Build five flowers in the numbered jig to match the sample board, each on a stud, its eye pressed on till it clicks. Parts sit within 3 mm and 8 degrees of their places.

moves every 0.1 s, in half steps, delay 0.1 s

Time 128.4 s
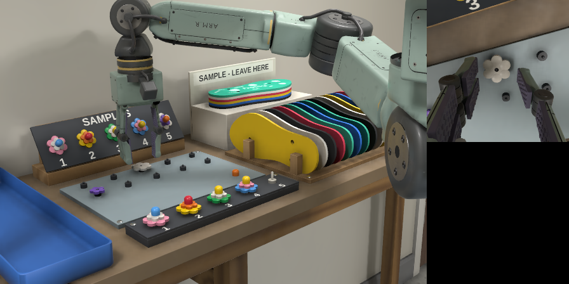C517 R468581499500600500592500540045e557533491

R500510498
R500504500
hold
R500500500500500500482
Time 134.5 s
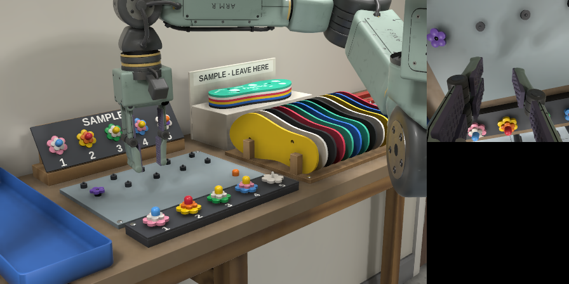C517 R471574471501600499591500542033e562520488

R412514496500512502500
R428516497500510502500
R448516497500506502500
R474510498
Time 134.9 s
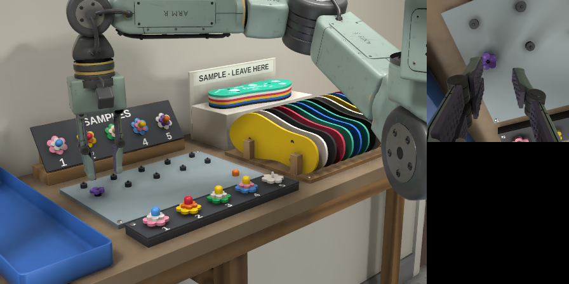C517 R455576470501600500594499535033e544521485

R490506501
hold
hold
R500518502
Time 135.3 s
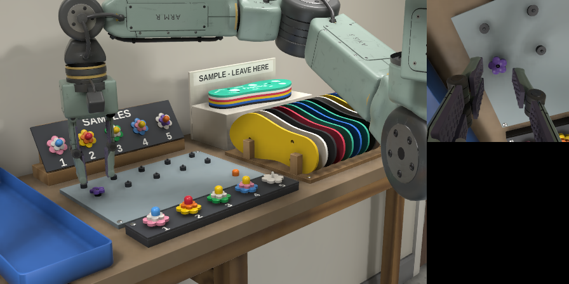C517 R452577470500600500594500535033e541522484

R500534502
R500534502
R500522500
R500510500
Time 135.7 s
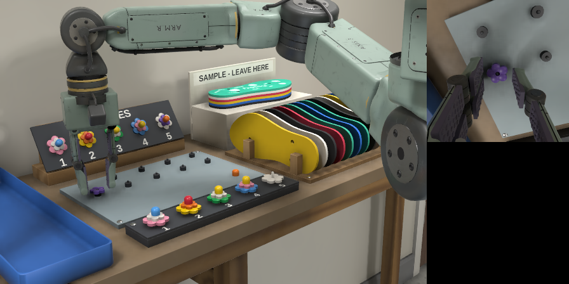C517 R452583470500600500594500535033e541525485

hold
hold
R500500500500502500483
hold
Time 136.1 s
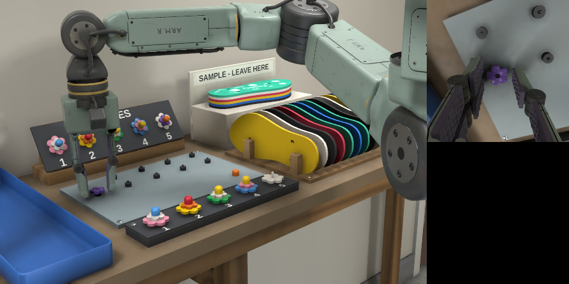C517 R452584470500600500594500535033e541525485

hold
hold
hold
hold
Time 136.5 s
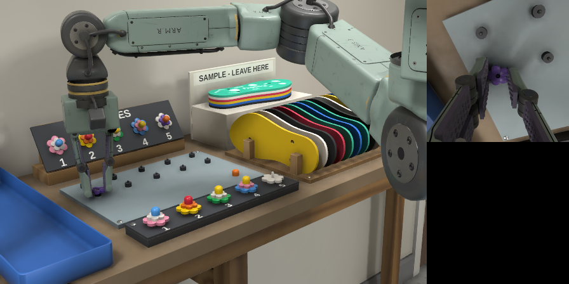C517 R452584470500600500594500534021e541525485

R500498500500500500494
R500486500
R504472502
R526466502
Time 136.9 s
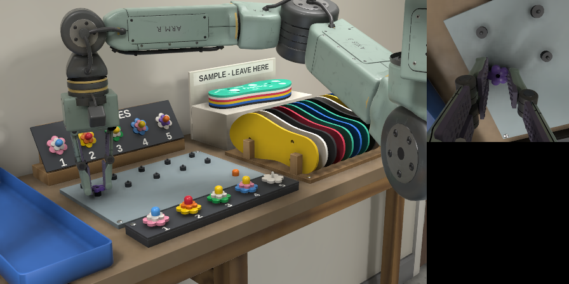C517 R452582470500600500594500534021e541525485

R552468505500498500500
R579476509
R593484510500498498500
R603490511
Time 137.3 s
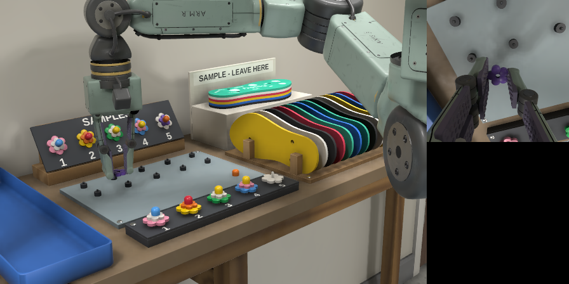C517 R464576471499600500594501535021e551521487

R603492509
R603494509
R601496510498498498500
R605498511
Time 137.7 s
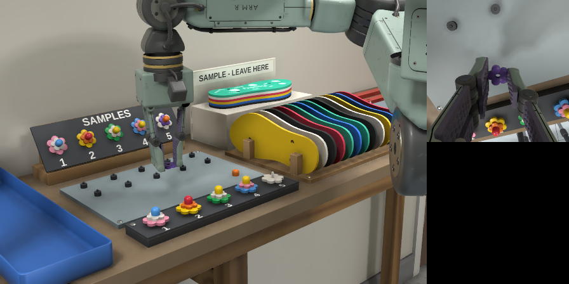C517 R485574473499600501594500535021e571520488

R603500511e605502481
R601502510500498498500e601508478
R601502510e600510472
R599502510e596520470
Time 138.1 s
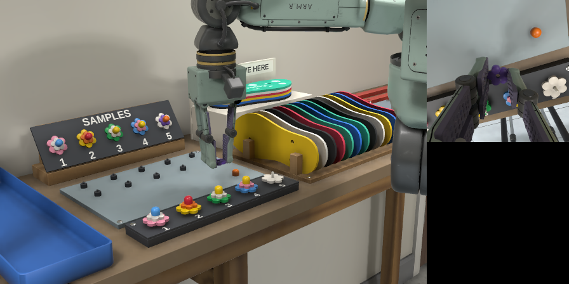C517 R506574475499600501593501537021e593521485

R591504508e588520466
R573506507498498498500e568520472
R552506505
R530504504
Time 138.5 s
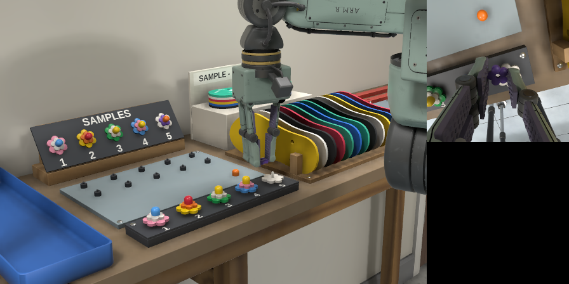C517 R523575477499600500593501537021e612525478

hold
hold
hold
hold
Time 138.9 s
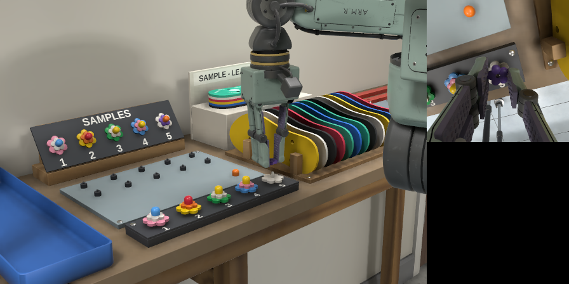C517 R525575477500600500593500537021e615527477

R503506490500498500500
R507512482500496500500
R505516486500496500500
R502518494
R500520500
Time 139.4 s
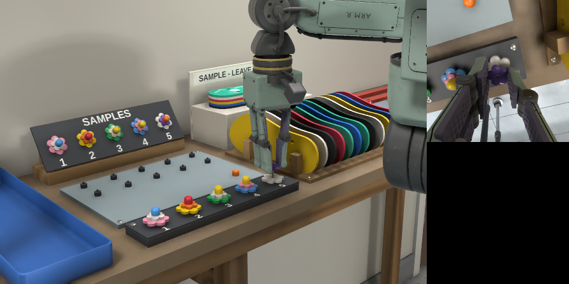C517 R526577475500600500592500539021e616528476

R500520500
R500512500
hold
hold
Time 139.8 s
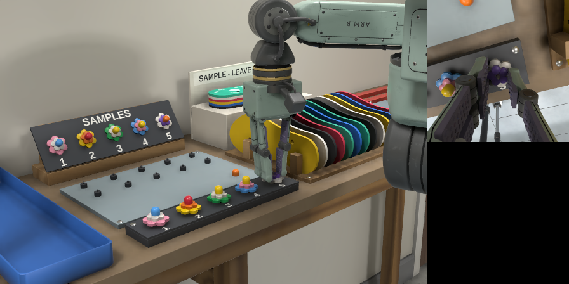C517 R526581475500600500592500540021e616529477

R500500500500500500510
R500500500500500500508
hold
hold
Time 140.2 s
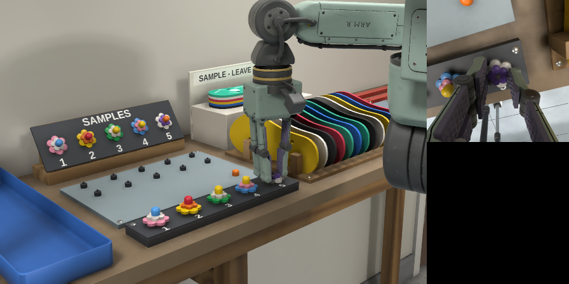C517 R526581475500600500592500540028e616529477

R500498500
R500486500
R496474504500500500493
R479474521
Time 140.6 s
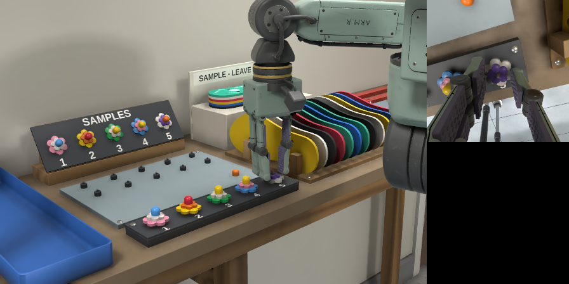C517 R526579475500600500592500539028e616529477

R461484541
R445498554
R441504556
R449510549
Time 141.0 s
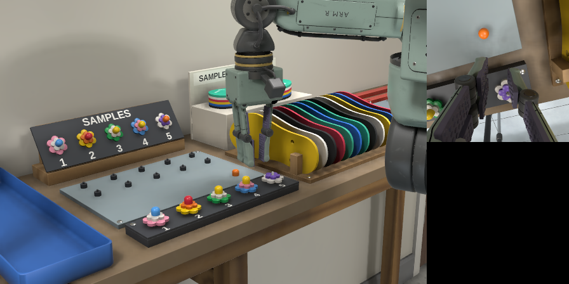C517 R518577483500600499592500539022e609527480

R464514536
R481510517
R492504506
hold
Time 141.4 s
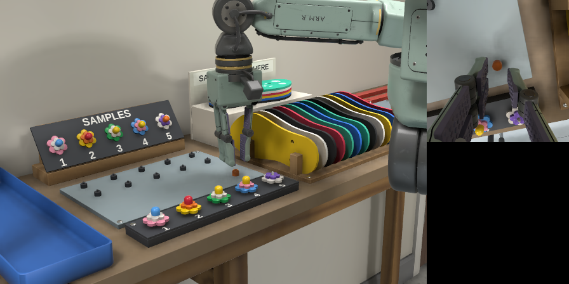C517 R511579489501600499592500540022e601528484

hold
R500518502
R500536502
R500536502
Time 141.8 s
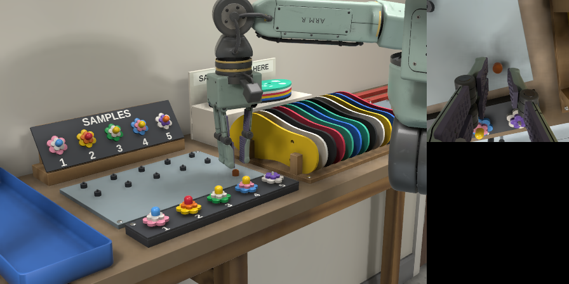C517 R511581490500600500592500540022e601529484

R500524500
R500510500
hold
hold
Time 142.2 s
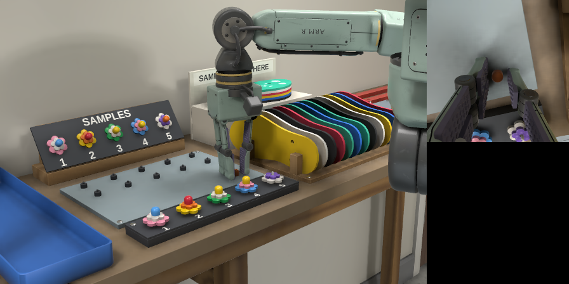C517 R511585490500600500592500540022e601531485

R500500500500500500485
hold
hold
hold
hold
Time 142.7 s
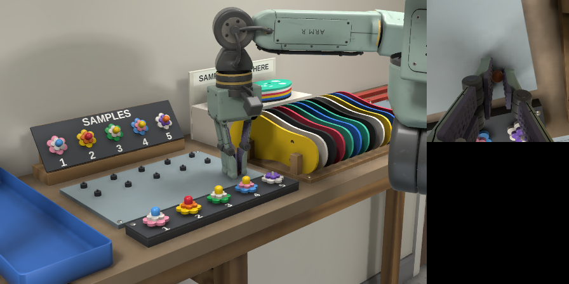C517 R511585490500600500592500540011e601531485

hold
R500498500500500500496
R500486500
R502470498
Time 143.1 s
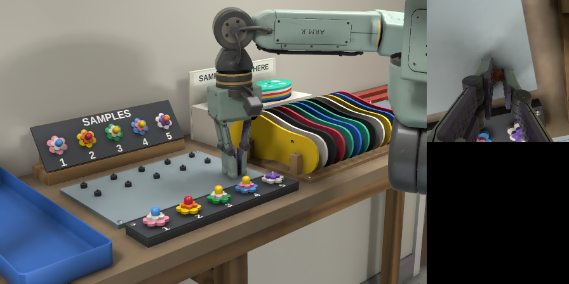C517 R511585490500600500592500540011e601531485

R515456485
R532450470e531470478
R551462453
R561478444
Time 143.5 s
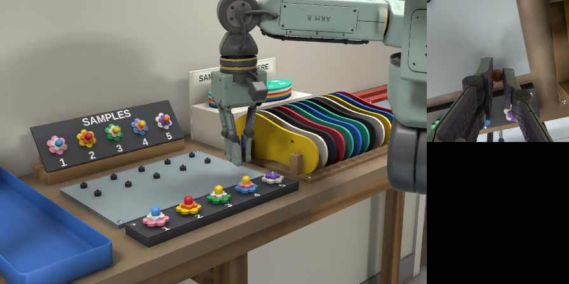C517 R514577487500600500592500540010e604527483

R557496448
R542504461
R523506479
hold
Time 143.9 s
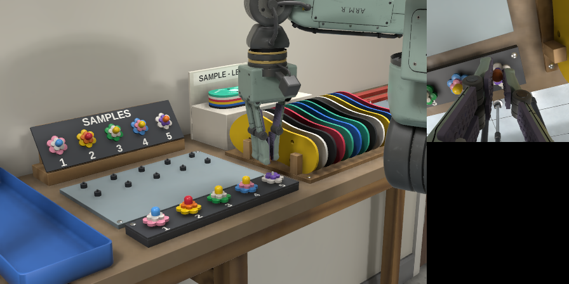C517 R525575477500600500592500540010e615526477

hold
hold
R502506494
R503512490
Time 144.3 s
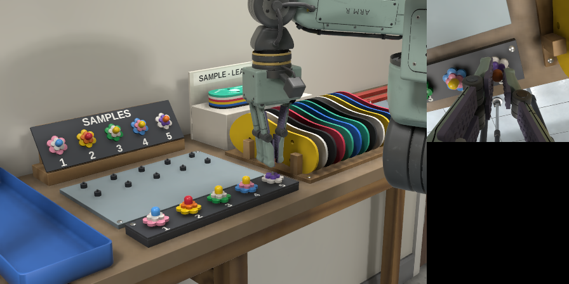C517 R526575476500600500592500540010e615527476

R501516492
R500516498
R500512500
R502510500
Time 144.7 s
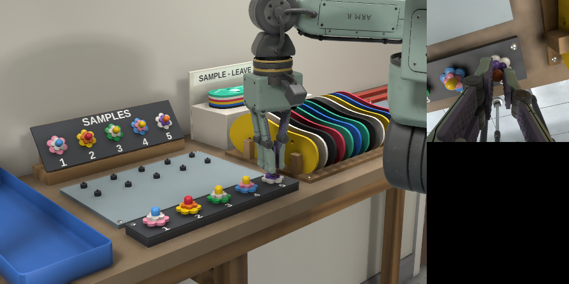C517 R526578474500600500592500540010e616528476

R502512500
R500514500
R500512500
R500510500
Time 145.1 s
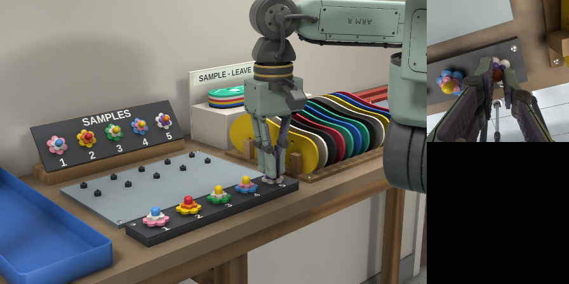C517 R527580475500600500592500540010e616529476

R500510500500500500500
hold
R500508500
R500502500
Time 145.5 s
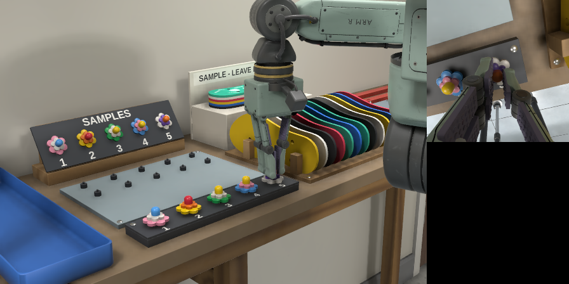C517 R527580475500600500592500540010e616529476

R500496500
hold
R500496500
hold
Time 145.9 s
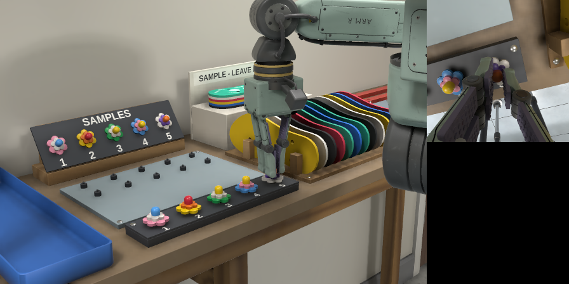C517 R527579475500600500592500540010e616529476

hold
hold
R500502500
R500504500500500500510
R500504500500500500509
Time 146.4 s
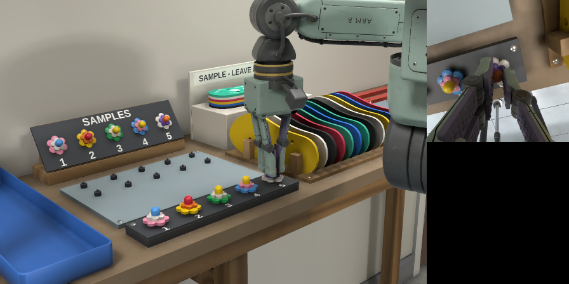C517 R527579475500600500592500540010e616529476

hold
hold
R500498500
R500486500
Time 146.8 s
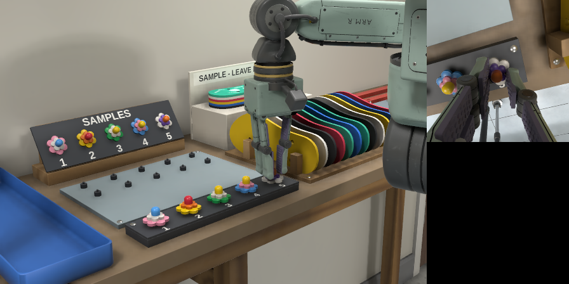C517 R527580475500600500592500540019e616529476

R498468500500498500540
R496448496500484500540
R492434493500470500540
R481420483500462500540e470468506
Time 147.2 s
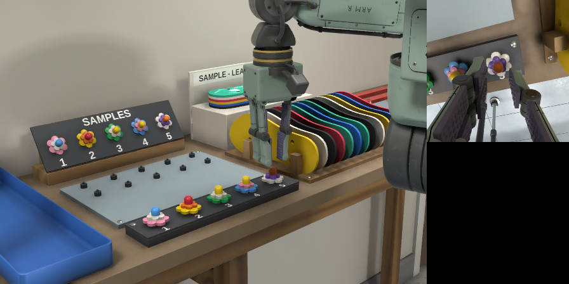C517 R526572474500600500589500546030e616527476

R470416474500464500536
R455418461500474500500
R447428453
R443442450
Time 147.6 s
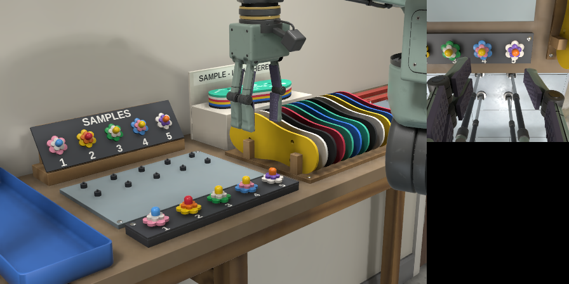C517 R519555468499600500577500564065e608519478

R441452448e432444500
R451468455e444456498
R464478468500500500500e460470499
R481490483e478486499
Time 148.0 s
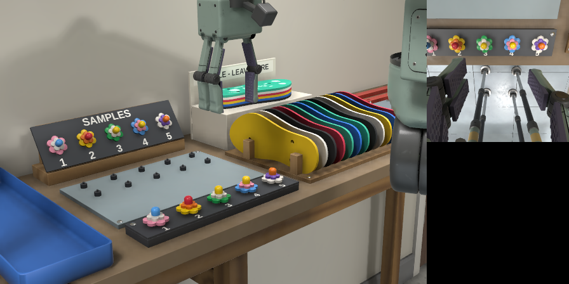C517 R508546458500600500577500564070e594509478

R492496495
hold
hold
hold
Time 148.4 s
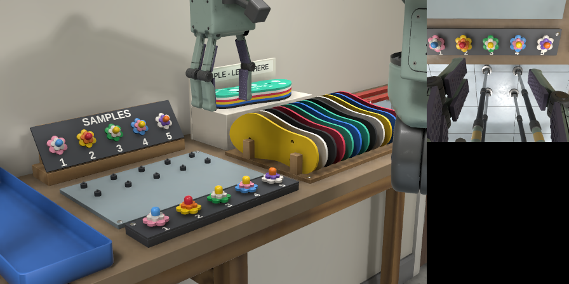C517 R507545457500600500577500564070e591507478

hold
hold
hold
hold
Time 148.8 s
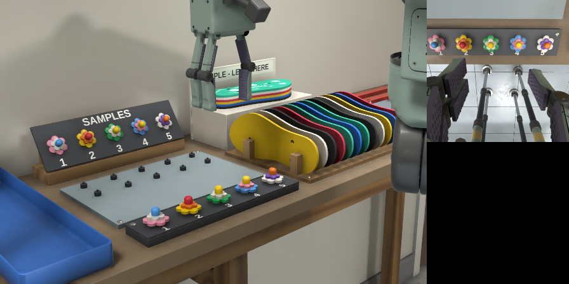C517 R507545457500600500577500564070e591507478

hold
hold
hold
hold
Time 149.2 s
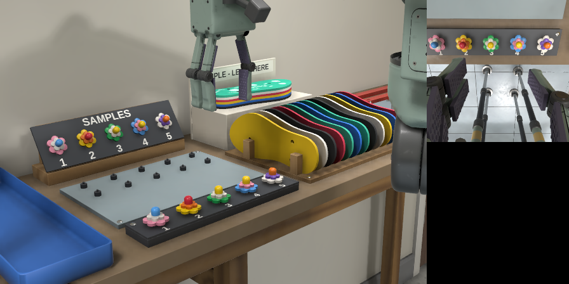C517 R507545457500600500577500564070e591507478

done
